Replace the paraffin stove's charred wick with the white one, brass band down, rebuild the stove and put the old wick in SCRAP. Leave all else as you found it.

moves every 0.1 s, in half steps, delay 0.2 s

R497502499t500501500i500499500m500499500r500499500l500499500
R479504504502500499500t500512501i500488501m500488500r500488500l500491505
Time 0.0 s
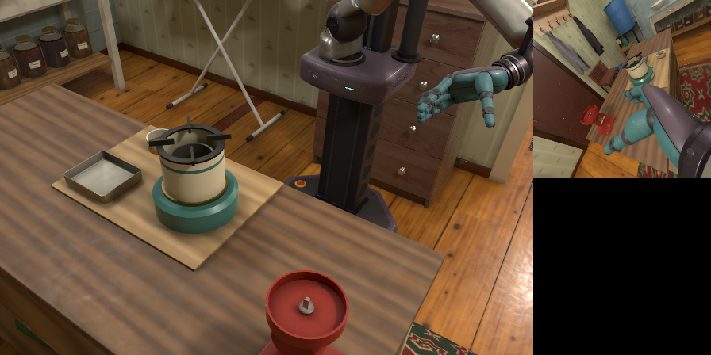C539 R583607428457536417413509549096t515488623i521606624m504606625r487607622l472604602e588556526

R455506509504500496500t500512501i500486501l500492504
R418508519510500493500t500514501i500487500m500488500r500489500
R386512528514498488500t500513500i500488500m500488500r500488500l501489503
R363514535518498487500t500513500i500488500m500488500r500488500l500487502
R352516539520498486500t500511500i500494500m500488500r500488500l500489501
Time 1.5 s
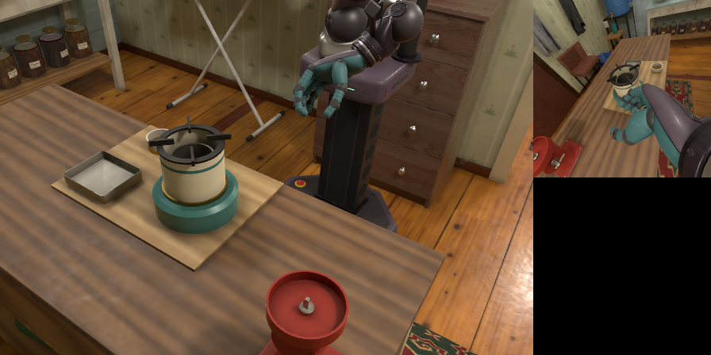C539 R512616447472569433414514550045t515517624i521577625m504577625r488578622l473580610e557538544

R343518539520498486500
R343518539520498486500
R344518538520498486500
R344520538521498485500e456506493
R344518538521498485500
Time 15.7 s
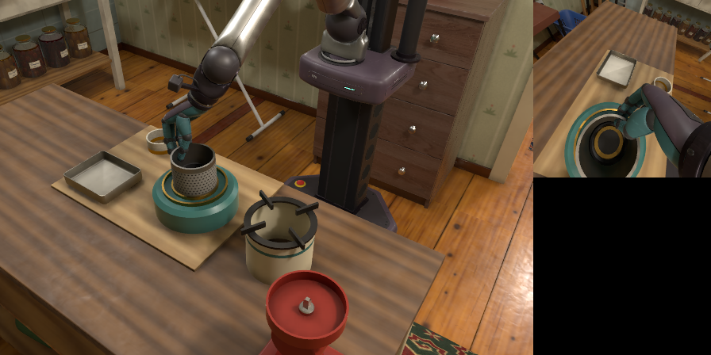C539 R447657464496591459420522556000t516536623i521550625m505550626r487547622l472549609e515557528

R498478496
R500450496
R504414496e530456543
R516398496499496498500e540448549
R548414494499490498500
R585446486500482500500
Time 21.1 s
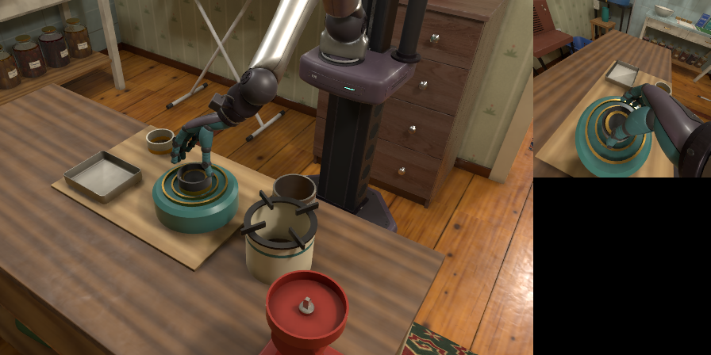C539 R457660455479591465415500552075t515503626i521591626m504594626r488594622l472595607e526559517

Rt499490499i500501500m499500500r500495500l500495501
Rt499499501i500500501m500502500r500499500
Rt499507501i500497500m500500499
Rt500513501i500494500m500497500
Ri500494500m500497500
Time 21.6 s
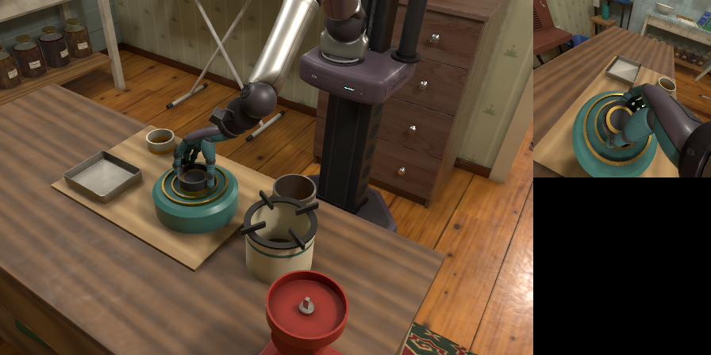C539 R457666456479591465415500552074t515500626i521588626m504590625r488585622l472587609e526562515

Ri500493500m500496500l500499500
Rr500499500
hold
Ri499493500m500496500
Rr500499500
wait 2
R499480498
R497454499e517464529
R491424500e517452543
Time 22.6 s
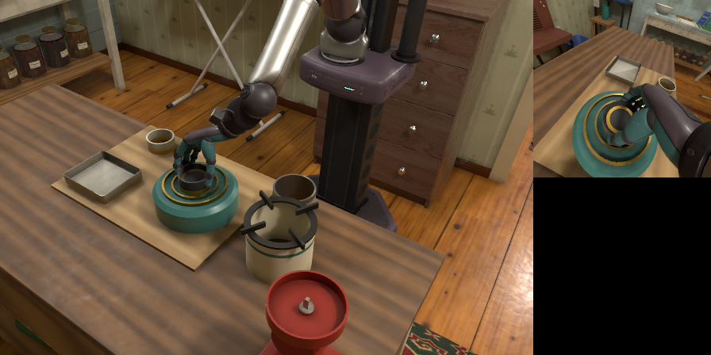C539 R457666456479591465415500552070t515503626i521587626m504588625r488584622l472586609e526562515

R480406505500502500500
R450420516500508500500
R418450528502514499500t501508500r500499500l500499500
R390486540502518499500
R375512545500520500500
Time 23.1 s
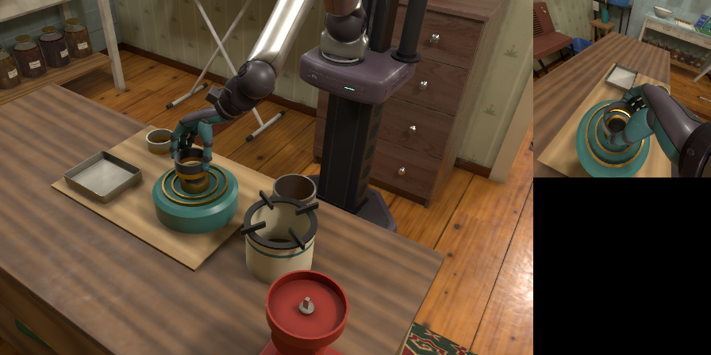C539 R451651458478591466416500555068t515504626i520585626m504587626r488583622l472585609e525556521

R369530548500520500500t500508500i500493499m500496499r500499500l500499500e446530500
R367536547500520500500e443538497
R367538547500520500500e440544497
R367540547500522500500t500510500i500493500m500496500r500498500l500498500
R368540549500522500500
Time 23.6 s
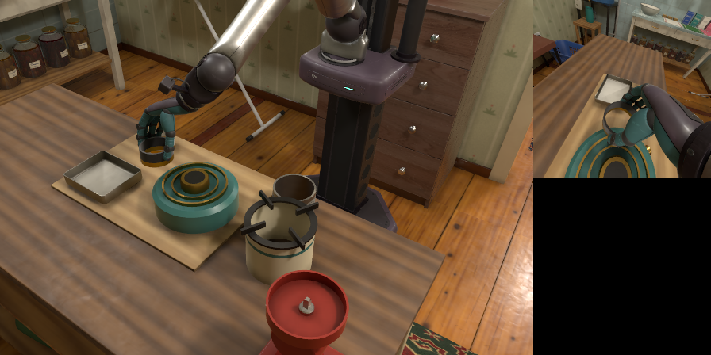C539 R429654466474592469423500564066t515504625i520584625m504586625r488582622l472584609e513565520

R369542548500520500500
R375550545500520500500t500510500i500492500m500496500r500498500l500499500
R386560540498518501500
R412568531499514503500
R440566519
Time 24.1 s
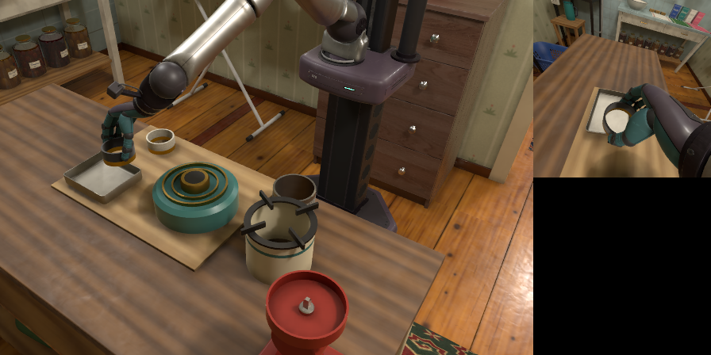C539 R405661475471592473433500574064t515505625i521583625m504585625r488580622l472582609e497580520

R469550509501504502500t501511500r500498500l500499500
hold
Rm500496499l500499500
hold
hold
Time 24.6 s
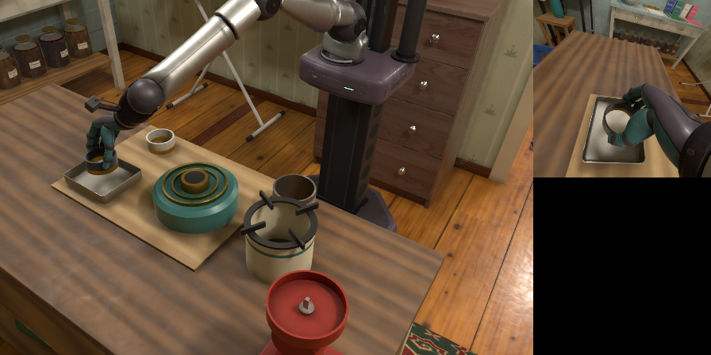C539 R395671479469591475437500578063t515505625i521583626m504584625r488579622l472581609e492589520

hold
hold
R497518495e509492496
R497532495
R497548495
R498554496
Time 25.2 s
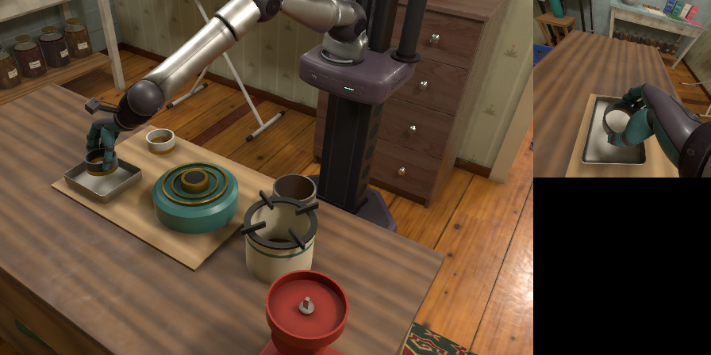C539 R395673479469591475437500578063t515505625i521582626m504584625r488579622l472580609e492590519

R496548497
R498538496
R496524497
hold
hold
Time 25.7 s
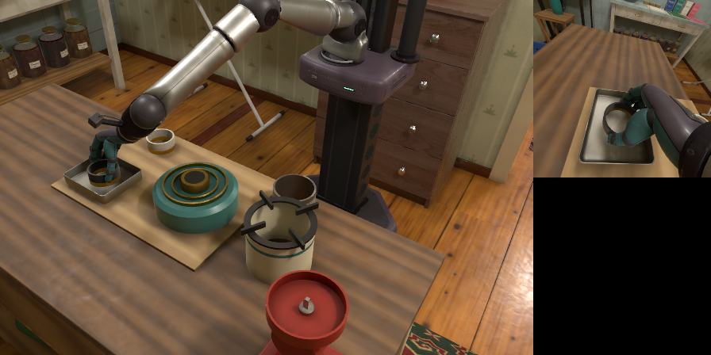C539 R395680478469591475437500578063t515505625i521582626m504584625r488579622l472580609e491595518

hold
hold
hold
R498506496t500511500r500498499
hold
hold
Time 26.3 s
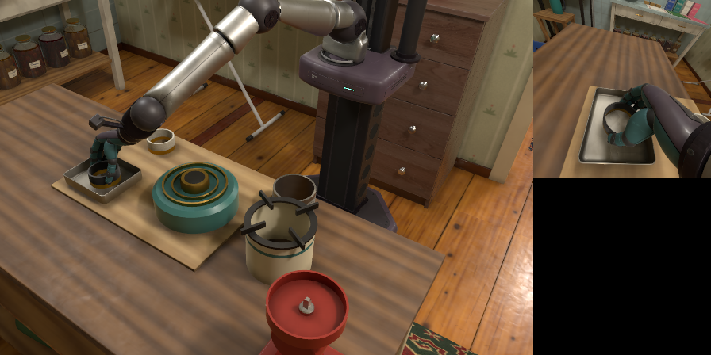C539 R395681479468591475437500578063t515505625i521582626m504584625r488579622l472580609e491595518

Rt500506500i500496500m500498500r500499500
R496504497t500499500i499500500m500500501r500500501
R496502497t500498500i500502500m500502500r500502500l500502500
R496496497t500496500i500504500m500504500r500505500l500505500
R499474498t500490500i500516500m500514500r500516500l500515498
R502448504t500486498i500519499m500520500r500523500l500522493
R514424520499502498500m500516500
R530416541501504497500i501507499e541386529
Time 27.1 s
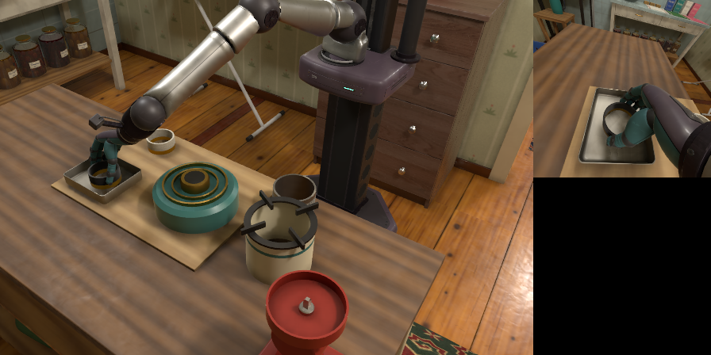C539 R395678479468591475437500578091t515493625i520599626m504598626r487596622l472597606e492593518

R554434571501508497500r500505500
R574462595503510496500
R586490613503512496500
R591506620503512496500e566398534
R593516623503512496500i500502499e566412529
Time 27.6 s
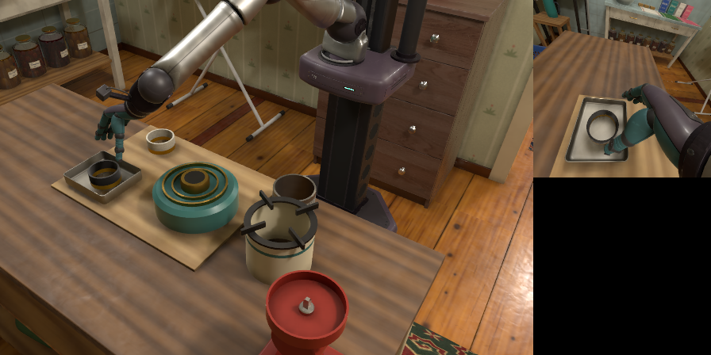C539 R406666492469592476441500580096t515488623i521604625m504606626r487607622l472605602e500573524

R591524618503512496500e562426525
R578532602503510496500e548446516
R559538578503508496500
R535532547
hold
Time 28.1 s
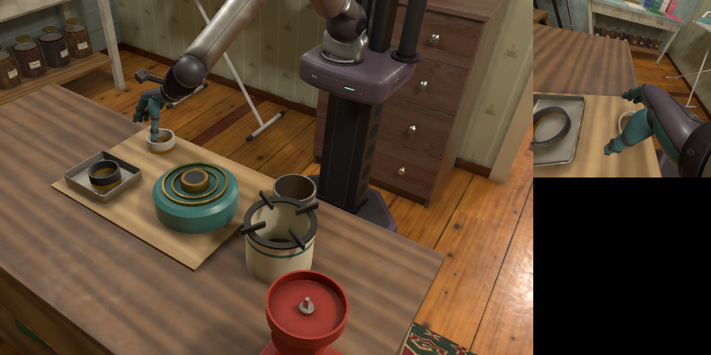C539 R421669513468593479446500584096t515488623i521602626m504606626r487607622l472605602e509561527

hold
hold
hold
hold
hold
hold
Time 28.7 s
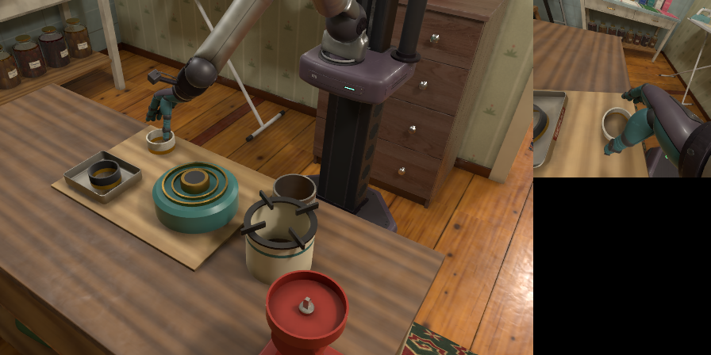C539 R425672517469593481447500585096t515488623i521602626m504606626r487607622l472605602e510561526

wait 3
R498524496t500517502i500491500m500488500r500488500l500491505
R498544496
R498560496t500514500i500490499m500489499r500489499l500491504
R496560497t500498500i500499500m500499500r500494500l500495502
R496546497t500502500i500499500m500497500r500493500l500494502
Rt500505500i500497500m500496500r500492500l500493502
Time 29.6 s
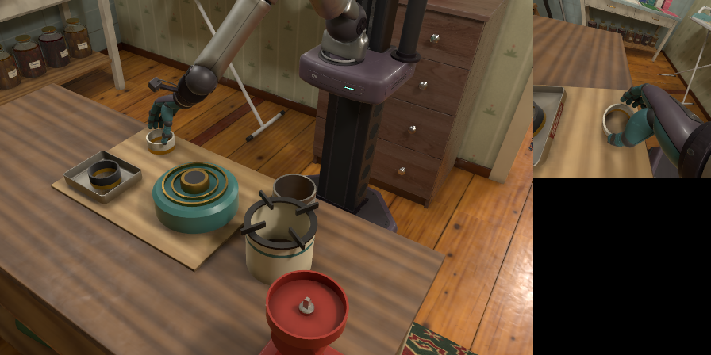C539 R425679517469593481447500585074t515504625i521591626m504593625r487593621l472593607e508565523

Rr500497500l500497501
Rr500497500l500498500
hold
hold
Rr500499500
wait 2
R499480498
R498454496
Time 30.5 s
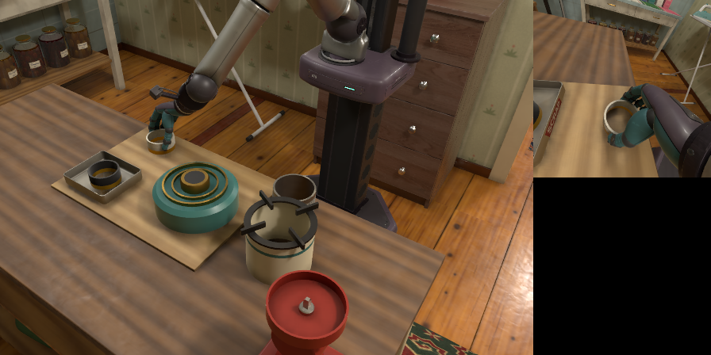C539 R424682517469593481447500585070t515505624i521590625m504591625r487586622l472587609e507567522

R504422489500498500500e538438539
R510406475500496500500
R525406447500490500500
R540416419500482500500
R551434396500476500500
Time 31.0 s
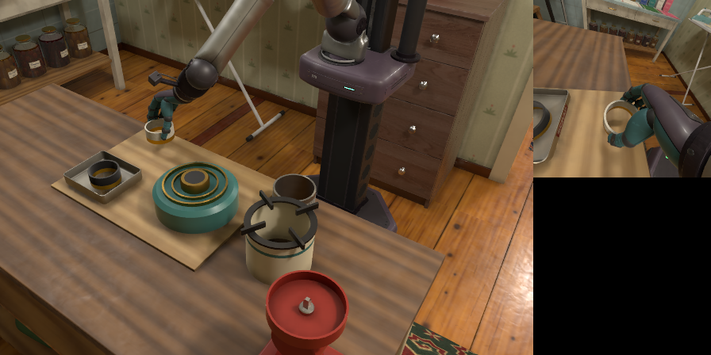C539 R426669514469593480446500584070t515505624i521590625m504591625r487586622l472587609e512559527

R560448383500474500500
R563458376500472500500e552472501
R565462371500472500500e550478497
R564464369500472500500e547482495
R564466369500472500500e540486495
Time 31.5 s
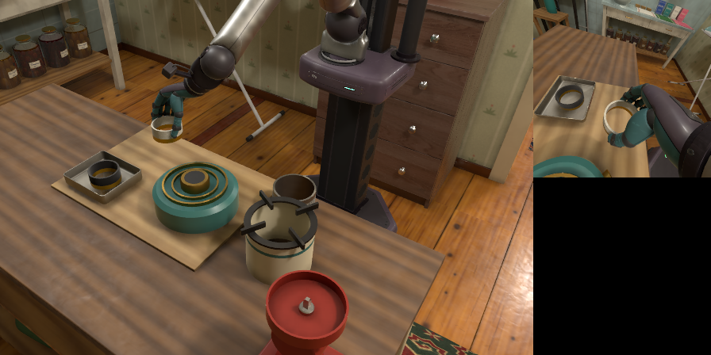C539 R437657492473593475432500574070t515505624i521590625m504591625r487586622l472587609e520554528

R565466371500472500500e536488495
R565468371499472498500e533490495
R562484375499472498500
R558504384500474500500
R543532411500480500500
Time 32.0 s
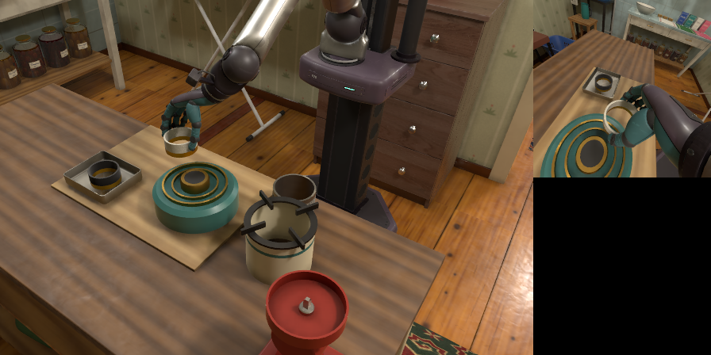C539 R451650467478593470420500560070t515505624i521589625m504591625r487586622l472587609e526554524

R527550442500486500500
R512546471
R504530487
hold
hold
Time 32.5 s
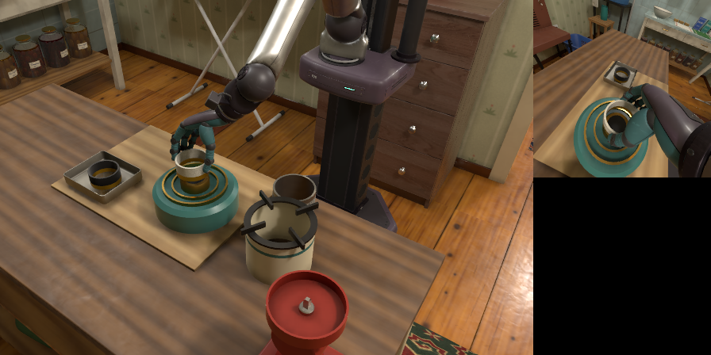C539 R457657455481593469415500552070t515506624i521589625m504591625r487586622l472587609e526559518

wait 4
R496502500
hold
hold
R496514497
R496526497502500499500
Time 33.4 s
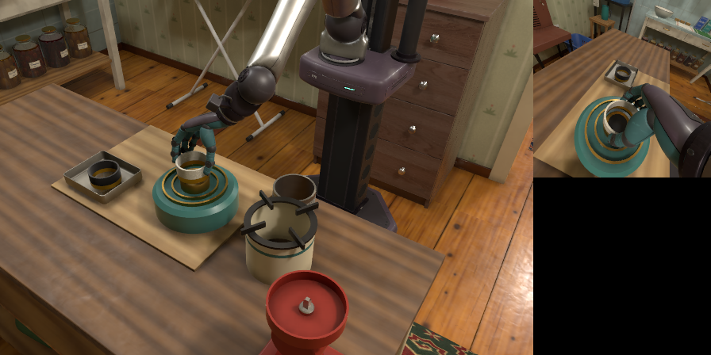C539 R457657455481593468415500552070t515506625i521589625m504591625r487586622l472587609e526559518

R496534497
R496534497
R496532497
R497530499t499504500l500499500
R497530499
